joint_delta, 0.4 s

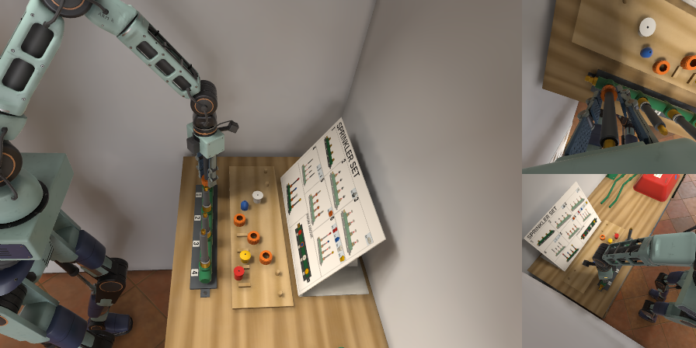R joints -47 39 -27 108 27 39 -34, 457 202 95, 0 0 -100, 61 -79 0, 34. Torso joints 412. Base. Camera 507 -563 912, 10 69 -72, 100 -6 8

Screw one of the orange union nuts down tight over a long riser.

R412541380500624541931466 B500500500
